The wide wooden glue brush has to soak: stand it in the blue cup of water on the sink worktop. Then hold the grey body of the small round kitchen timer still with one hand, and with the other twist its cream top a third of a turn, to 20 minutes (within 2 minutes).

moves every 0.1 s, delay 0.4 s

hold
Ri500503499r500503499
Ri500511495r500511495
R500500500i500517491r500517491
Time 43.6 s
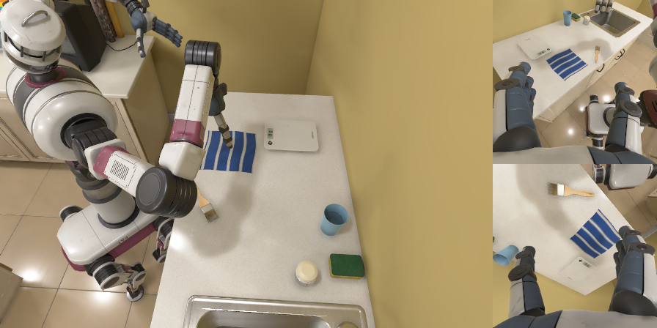C552 R476656402500600500433500575126t500425645i523574647m500574647r477574647e458634334 L422650502556549433425497434126t500576645i523426647m500426647r477426647e311617551

Ri500521487r500521487
Ri500517489r500517489
Ri500511492r500511492
Ri500507494r500507494
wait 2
R500497500 L500497500
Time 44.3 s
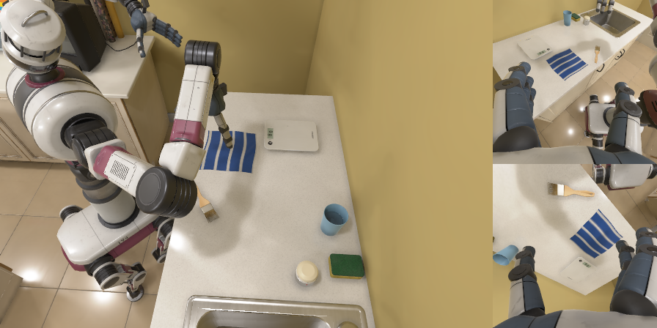C552 R476656402500600500433500575126t500424645i523597634m500574647r477597634e458634334 L422650502556549433425497434126t500576645i523426647m500426647r477426647e311617551

R499491499e497490498 L499491499e499486494
R499484499e494479496 L499483498e498473490
R498477499501500499500e492470496 L498476498501500499500e498467489
R499473499e492466497 L499473499e499467489
R500474501500500500500e493467499 L501475502e500469491
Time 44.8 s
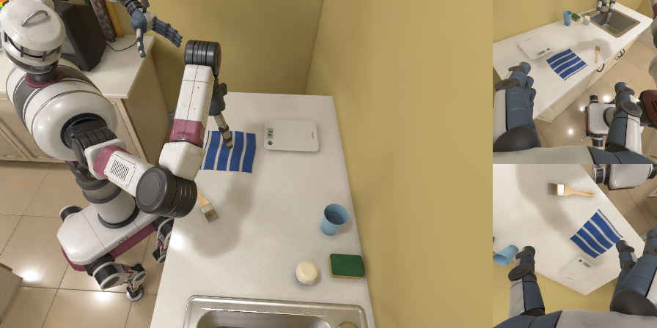C552 R476655402500600500433500575126t500424645i523602629m500574647r477602629e458632333 L422650502556549433425497434126t500576645i523426647m500426647r477426647e310615551

R501477501e494469499 L502477501e501471493
R501478500e495470499 L501478501e501473494
R501478500e496472499 L500479500e501474495
R500480501500500500500e498475500 L500481500e502475496
R501481501e499476500 L501482501e502475497
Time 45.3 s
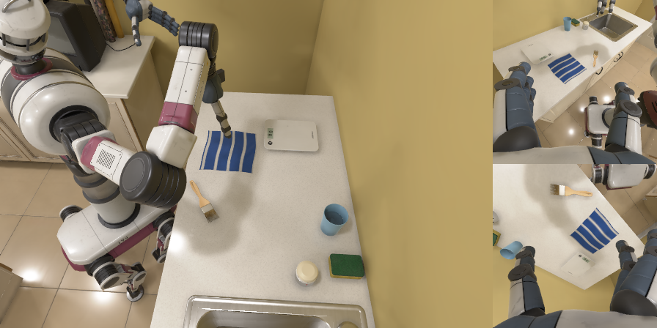C552 R475643402500600500433500575126t500424645i523602629m500574647r477602629e454616332 L422637501557549434425498434126t500576645i523426647m500426647r477426647e310598545

R501479500e499475500 L501479501e502474497
R500478500e499475500 L500478500500500501500e502473496
R500482500e500479500 L500482500e502474497
R500489500e501485499 L500489500e502480498
Re501494500 Le501489498
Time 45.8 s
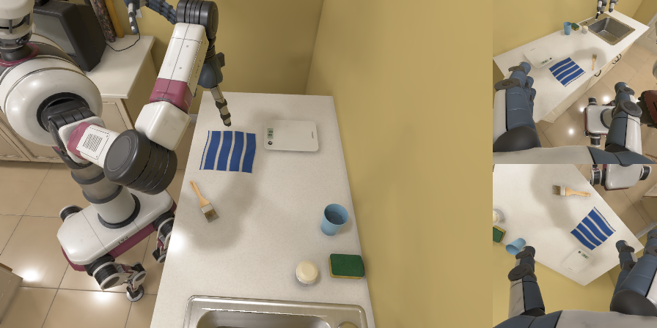C552 R476632402500600500433500575126t500424645i523602629m500574647r477602629e453602332 L422626502556549434425498434126t500576645i523426647m500426647r477426647e310585543

R500499500 L500499500
L500499500
hold
hold
R501503501499502500500t500502500m500499500
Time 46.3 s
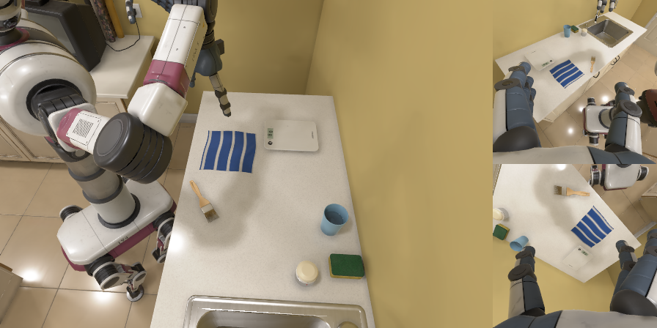C552 R476626402500600500434500575126t500424645i523602629m500574647r477602629e453596332 L422620502556550434425497434126t500576645i523426647m500426647r477426647e311576542

R501508501499504500500t500510500m500490500e504506501
R501515502499508499500t500512500m500488500e506512500
R502522502498512498500t500511499m500489499e507515500
R503528502498515497500t500508499m500490499e508517501
R502531503498517497500t500507500m500489500e508519500
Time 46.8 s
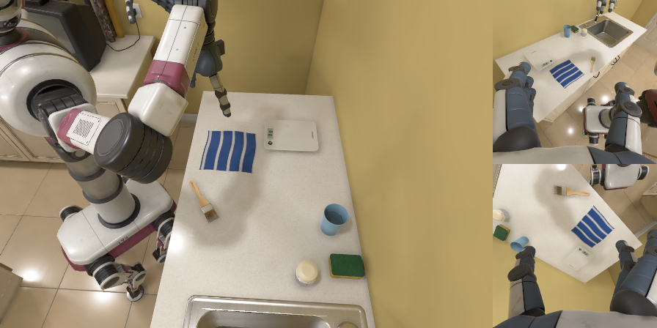C552 R476627403500600499436501576125t500428645i523602629m500571647r477602629e454597332 L422620502556550434425497434126t500576645i523426647m500426647r477426647e311576542

R501533503498518497500t500506500m500488500e506516500
R501534502498519497500t500507500m500488499e504512500
R501533502498519496500t500507500m500488495
R500533502499518496500t500508499m500488489
R498533501499518496500t500508500m500487486
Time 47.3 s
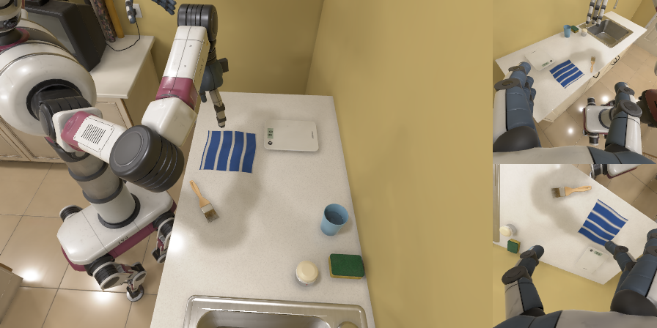C552 R477641404504600495459506591093t500441645i523602629m500552647r477602629e457605332 L422620502556550434425497434126t500576645i523426647m500426647r477426647e311576542

R497533501499518496500t500509498m500489489
R497533500499518495500t500509494m500489494
R497533500499518495500t500510491m500497498
R496533499500518495500t500510488m500496499
R495532499500518495500t500512489
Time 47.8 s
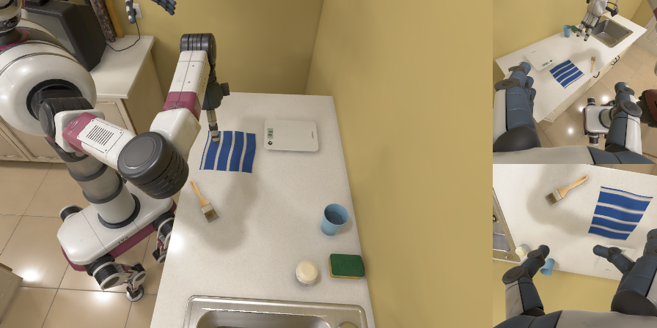C552 R477659405509599490492511599062t500451645i523602629m500531633r477602629e459609332 L422620502556550434425497434126t500576645i523426647m500426647r477426647e311576542

R494532499500518495500t500510492
R494532499500518495500t500508496
R493532498500518494500t500497503m500497499
R492532497500518494500t500500503i500498502m500490496r500498502
R491532497501518494500t500503500i500501500m500500501r500501500
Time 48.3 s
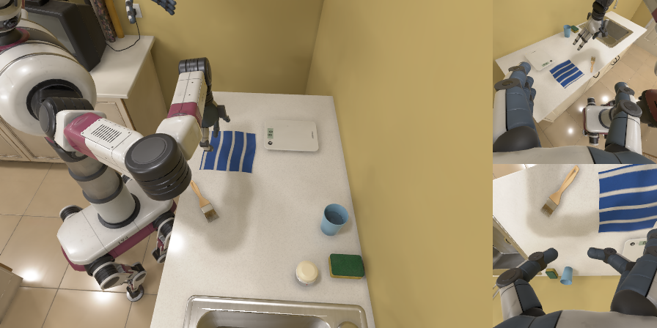C552 R475676404513598484525512596039t500468630i523602629m500525630r477602629e460611334 L422620502556550434425497434126t500576645i523426647m500426647r477426647e311576542

R491532497501518494500
R490532497501518494500m500505502
R489532496501518493500
R488531496501517493500
R488531495501517493500e511508518
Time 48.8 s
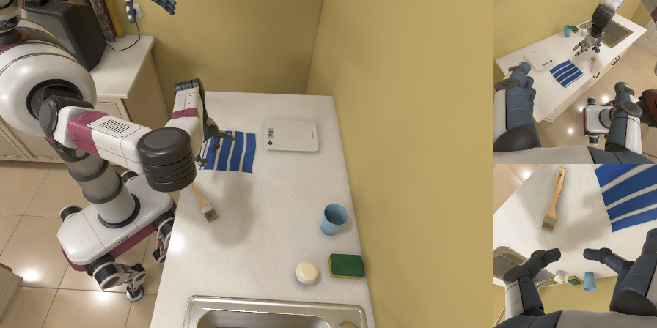C552 R471693403518596479556508583033t500472630i523603629m500522630r477603629e464611340 L422620502556550434425497434126t500576645i523426647m500426647r477426647e311576542

R487531494502516494500
R486531494502515494500
R485530493501511495500
R484529492501507497500
R485525492501504499500
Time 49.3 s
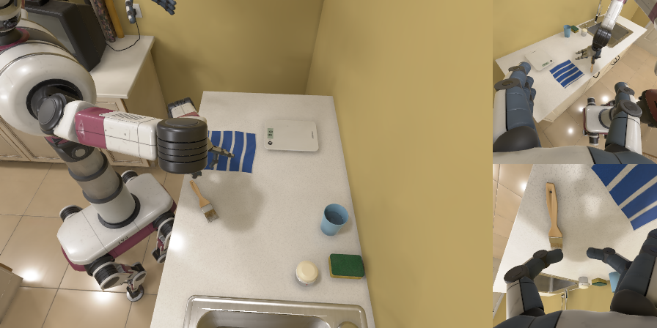C552 R465710400522594474579498562033t500474629i523603629m500525631r477603629e470613350 L422620502556550434425497434126t500576645i523426647m500426647r477426647e311576542

R487521492
R491514495
R494509497
hold
hold
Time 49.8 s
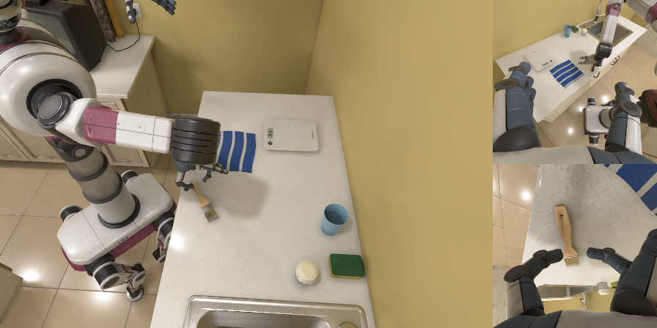C552 R457724396524593472586494551033t500474629i523603629m500525631r477603629e474620358 L422620502556550434425497434126t500576645i523426647m500426647r477426647e311576542

R500500500
hold
hold
R500501500
R500504501
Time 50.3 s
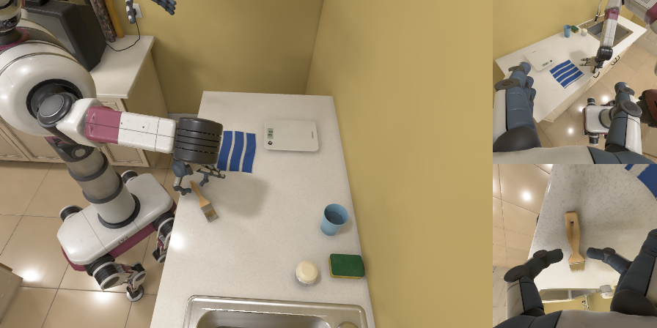C552 R455726395524593472585494551033t500474629i523603629m500525631r477603629e474621359 L422620502556549434425497434126t500576645i523426647m500426647r477426647e311576542

R500506501
R500506502500500499500
R500505502
R500506501
R500506500
R500506500
R500506500
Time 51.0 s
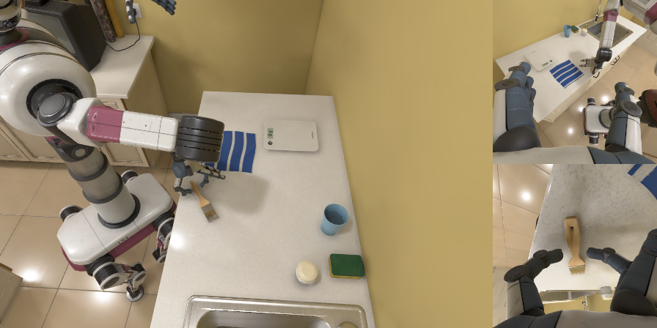C552 R455729396524593472585493552033t500474629i523603629m500525631r477603629e475623362 L422620502556550434425497434126t500576645i523426647m500426647r477426647e311576542

R500500500
hold
hold
hold
hold
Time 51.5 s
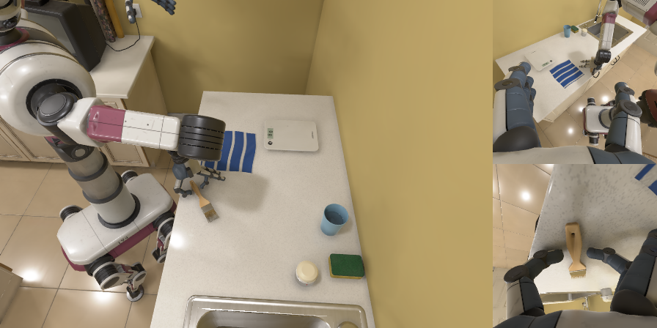C552 R455730396524593472585493552032t500474628i523603629m500525631r477603629e475624363 L422620502556549434425497434126t500576645i523426647m500426647r477426647e311576542

hold
Rt500501500m500499500
Rt500505500m500495500
hold
Rm500495500
Rt500503500m500495500
Rm500495500
Rt500503500m500495500
Rt500503500m500495500
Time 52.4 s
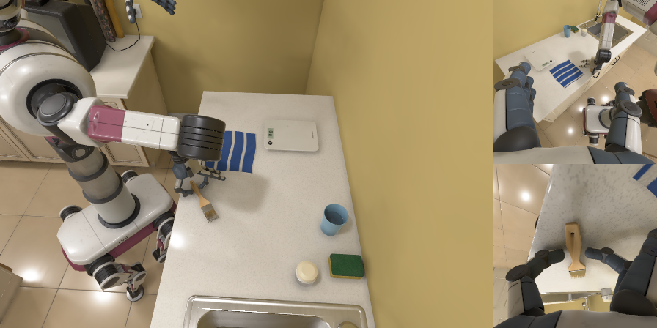C552 R455730396524593472585493551025t500478629i523603629m500521631r477603629e475624363 L422620502556550434425497434126t500576645i523426647m500426647r477426647e311576542

Rt500504500m500495500
Rt500504500m500495500
Rt500501500m500499500
Rt500502498i500498501m500495497r500498501
Ri500497503r500497503
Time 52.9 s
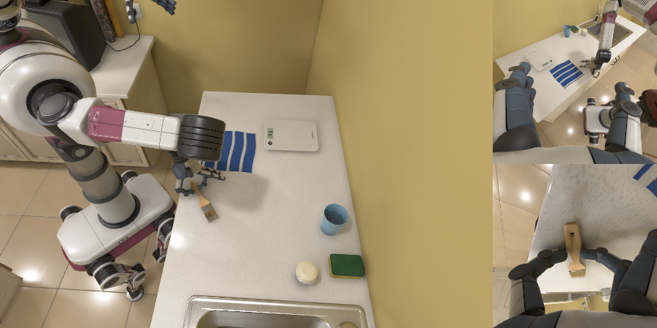C552 R455730396524593472585493551015t500481629i523603629m500514631r477603629e475624363 L422620502556550434425497434126t500576645i523426647m500426647r477426647e311576542

Rt500504498i500495504m500494497r500495504
Ri500495504m500494497r500495504
Rt500504498i500497503m500493497r500497503
Rt500505498i500499500m500492497r500500499
Rm500491496r500502499
R500500500t500506497i500499501m500490495r500501499
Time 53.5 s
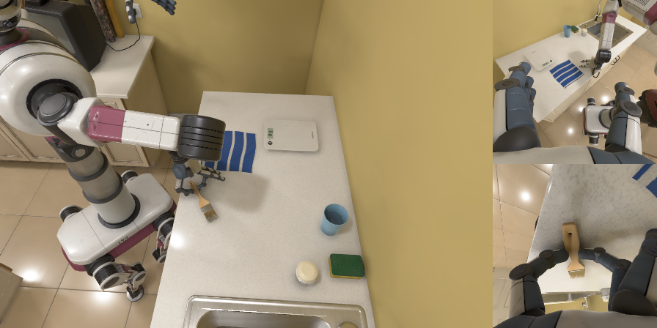C552 R455730396524593472585493552012t500482629i523599632m500512630r477599632e475624363 L422620502556550434425497434126t500576645i523426647m500426647r477426647e311576542

R500498500
R501495500t500507496m500489494
R504488502t500508496i500499500m500488493r500497502
R507481504i500498502r500494504
R510476506t500507496i500496503m500489494r500493504
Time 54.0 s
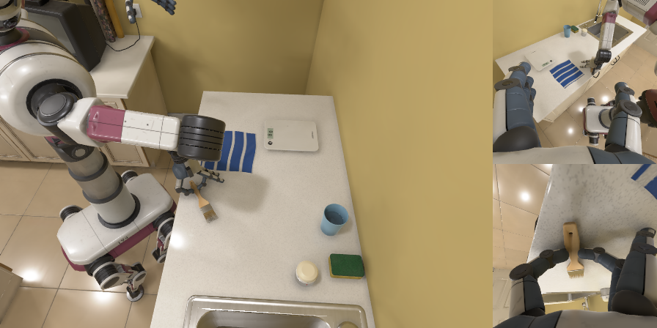C552 R455730396525593473585492551012t500482629i523595635m500512631r477595636e475623363 L422620502556549434425497434126t500576645i523426647m500426647r477426647e311576542

R511475506i500493504r500493504
R509480505i500494504r500493504
R506487504r500493504
R503493502i500495503r500493504
hold
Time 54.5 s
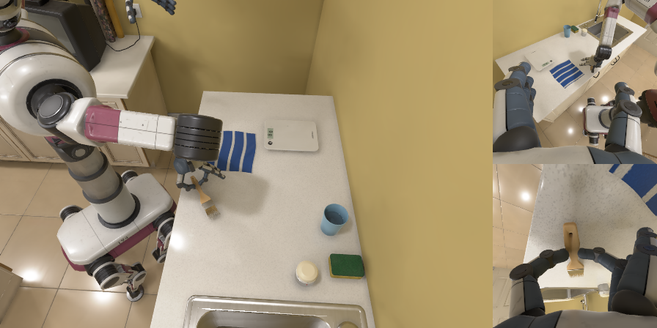C552 R459721398524593473585493551011t500482629i523593637m500512631r477589639e473617358 L422620502556549434425497434126t500576645i523426647m500426647r477426647e311576542

Ri500497502r500496502
Ri500498501
hold
R503498499500501499500
R506495498501503498500
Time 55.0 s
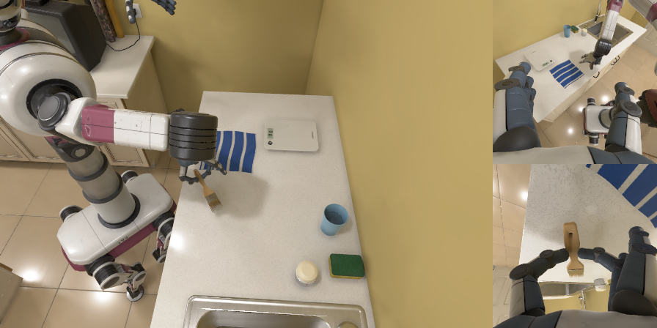C552 R461716399524593472585493551011t500482629i523584643m500512631r477580644e473615357 L422620502556549434425497434126t500576645i523426647m500426647r477426647e311576542

R513490496502506497500i500499500r500499500
R519484493503509495500e489502470
R526479490504513493500i500498501
R531475489505515491500i500497501m500488493
R534474488506516490500t500509495m500486492
R535474488506516490500t500510494m500484490
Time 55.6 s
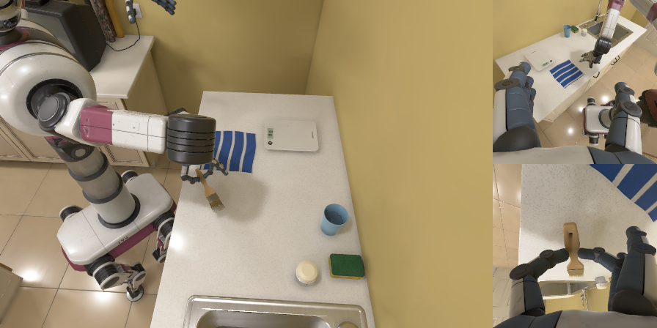C552 R465713398526593473588489546011t500482629i523582644m500512631r477578645e470615350 L422620502556549434425497434126t500576645i523426647m500426647r477426647e311576542

R535475488506516490500t500512493i500499500m500482488
R535476488507516490500t500513492m500480486
R534477488507515490500t500514491m500479485
R534478488507515491500
R534479488507515491500
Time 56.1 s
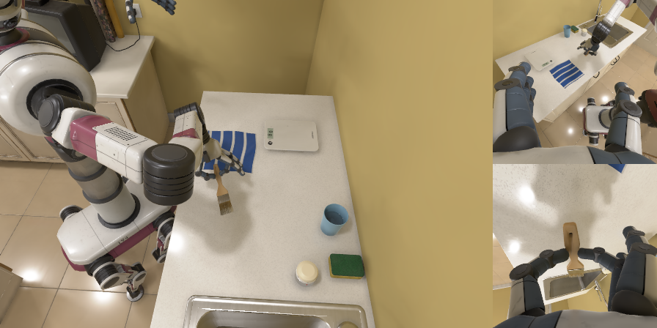C552 R481701392533591475594472519011t500482629i523578645m500512631r477577645e460621331 L422620502556549434425497434126t500576645i523426647m500426647r477426647e311576542

R535480488507516490500
R534481488508516490500
R534482489508515490500
R534483489509514491500
R534484488509515491500t500513492i500499501m500481487
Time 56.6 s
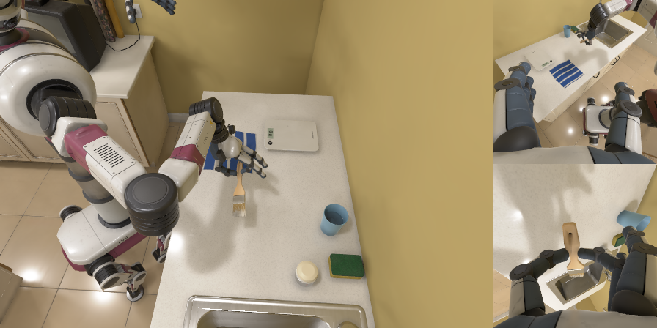C552 R499689386540589476589456488011t500482630i523578645m500511631r477577645e453631323 L422620502556549434425497434126t500576645i523426647m500426647r477426647e311576542

R534485488509515491500t500512493m500482489
R534486489509514491500t500510494m500484490r500499500
R533487489510514491500t500512493m500482489
R533488489510514491500t500513492m500481487
R533489489510514491500t500514491m500479485r500501500
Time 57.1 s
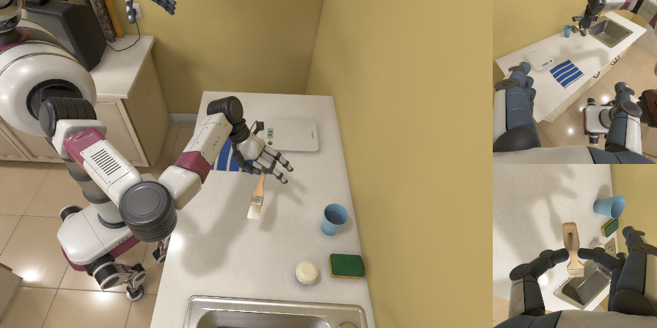C552 R517680379548585478574448457011t500482630i523578645m500511631r477577645e452633322 L422620502556549434425497434126t500576645i523426647m500426647r477426647e311576542

R533490489511514491500
R533492489511514491500
R533492488511514491500
R533493488512513492500
R533494489512513492500
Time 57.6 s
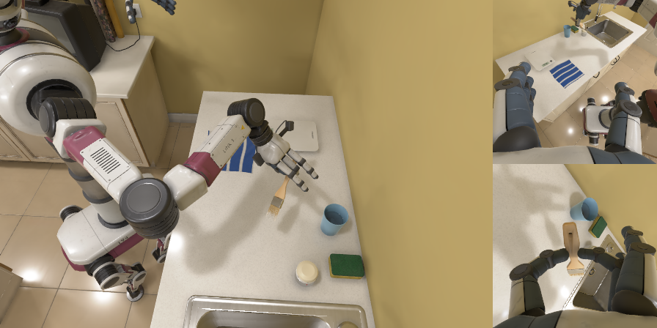C552 R535673373555581480551448431011t500482630i523577646m500511631r477577645e453630323 L422620502556549434425497434126t500576645i523426647m500426647r477426647e311576542

R533496489512513492500
R533497489512513492500
R532498489513512492500
R532499489513512492500
R532500489513512492500
